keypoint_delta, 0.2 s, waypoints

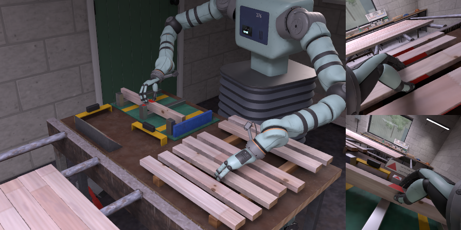R -99 642 1416, 0 84 -54, -76 -35 -55, 24, tips 12 20 105, 18 57 105, 3 57 105. L 161 663 911, -36 88 31, 72 6 69, 39, tips 13 -11 105, 18 -63 106, 4 -63 105. Base. Camera 705, 0 45 89, 100 -1 0

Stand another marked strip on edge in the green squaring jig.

R523501496478510506445478489t501489500i500512500m500511501 L500500500487499487513501512t503462487i499521493m500510496 B500500500
